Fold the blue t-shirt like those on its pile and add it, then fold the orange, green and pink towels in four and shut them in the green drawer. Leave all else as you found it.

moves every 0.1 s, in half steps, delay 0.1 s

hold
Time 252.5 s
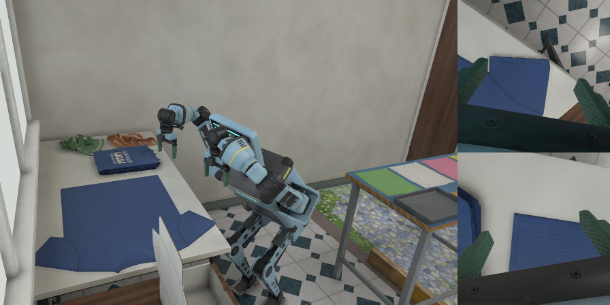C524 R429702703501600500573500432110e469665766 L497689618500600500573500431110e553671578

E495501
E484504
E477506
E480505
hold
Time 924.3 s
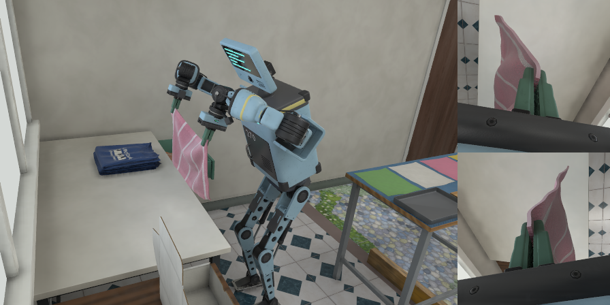C524 R439639690472594480586534539003e455613774 L483638594469594486415466461003e562603558

R506510505500502500500 L508510502
R513520510502502501500 L516520503e513502495
R519534516504502502500 L524534505
R525542518504502502500 L530542507
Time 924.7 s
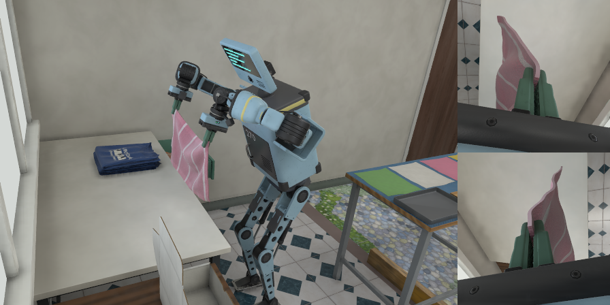C524 R440641691471594481586534538003e456614775 L484640594469594486415466461003e564603558

R526550519504502500500e505514522 L531552508
R525550518504502500500 L530550507
R521552517504502502500 L528552507
R519554516504502502500 L525552508
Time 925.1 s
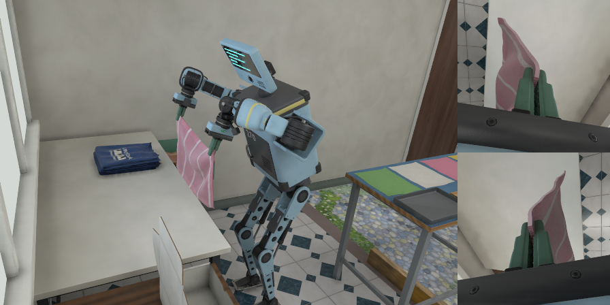C524 R446651695470594484586534538003e457617779 L491650596469594486415465461003e568607555

R518554513 L523554508
R519554511 L521554508e511518492
R519554511 L519554507e511516492
R517554510 L519554507e506522492
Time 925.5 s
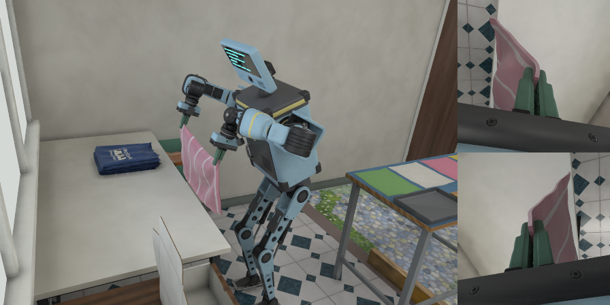C524 R450662698469594486586534538003e457622782 L496662597469594486415466461003e570612553

R514556509 L519554507e503522493
R512558508 L515556505e502520492
R509556504 L510556502
R505558503 L504558502
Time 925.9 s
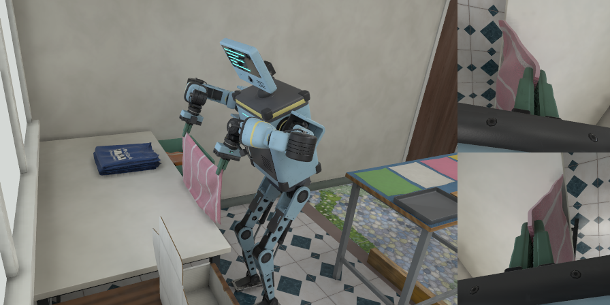C524 R453674700469594485586534538003e457628785 L499674598469594486415466461003e571617552

R492556498e498522495 L493556497
R479552492e496518494 L480552491
R467546486e494518488 L469546485
R461542484 L464540483
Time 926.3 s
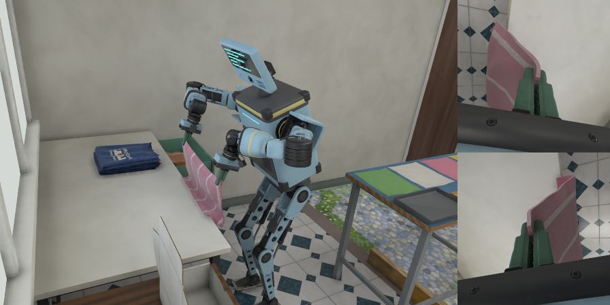C524 R452686700469594486586534538003e457633784 L498686598469594486414466461003e569622551

R459538483502500501500 L460538481
R457534479 L458534482
R454532480 L455532479
R452528480 L453528478
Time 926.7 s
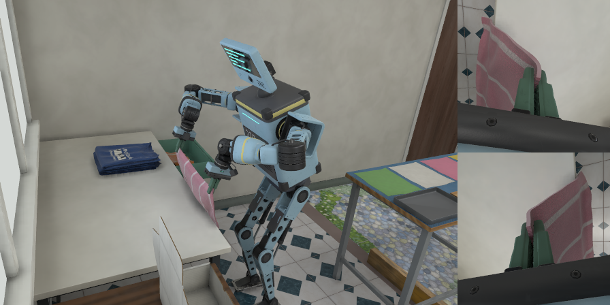C524 R443695696469594486586534539003e455636780 L489694594469594486415466461003e563626552

R452524480 L451524477e472506509
R451520477 L450520479e472504509
R449516478 L449518478e472506509
R449514478 L449514476e471506510
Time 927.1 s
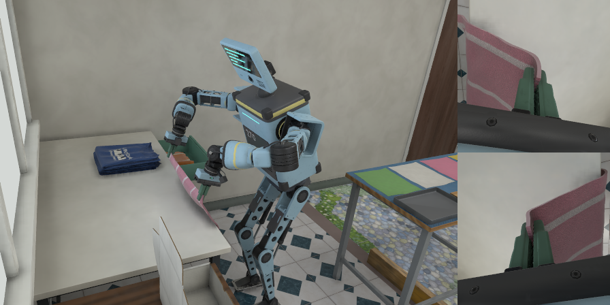C524 R433700691469594486586534539003e453639776 L479700589469594486415466461003e557628553

R447508477 L448510475
R447508477 L448510475
R447508477 L447510477
R447506477e490500469 L448506475500500500500
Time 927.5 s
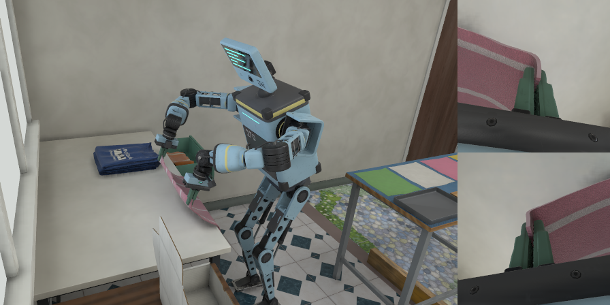C524 R422703686469594486586533539003e451640769 L468703584469594486415466461003e550630556

R447506477e491498467 L448506475
R447506477e492502465 L448506475
R445502476e493502463 L445502476
R449502478 L449504476
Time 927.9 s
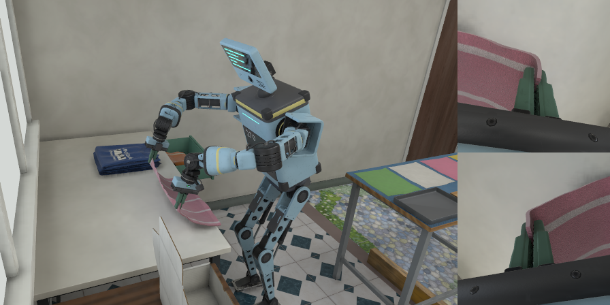C524 R410704681469594486586534539003e449640762 L456704579469594486415466461003e543631559

R458500480 L458504480
R471500486 L469500485
R485500495 L484500492
hold
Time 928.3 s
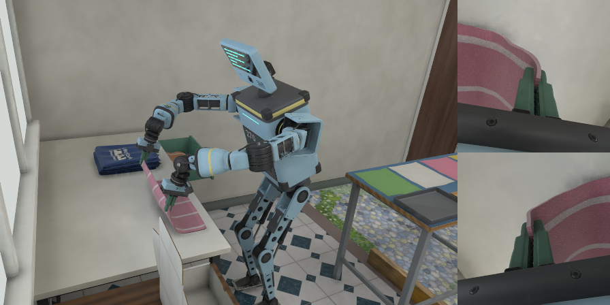C524 R401705676469594486586534539003e448641755 L447704575469594486415466461003e537634563

R500500500
hold
hold
hold
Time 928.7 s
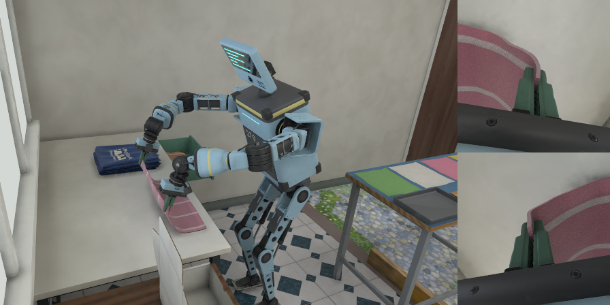C524 R400705676469594486586534539003e448641754 L446704574468594486415465461003e536634563

hold
hold
hold
hold
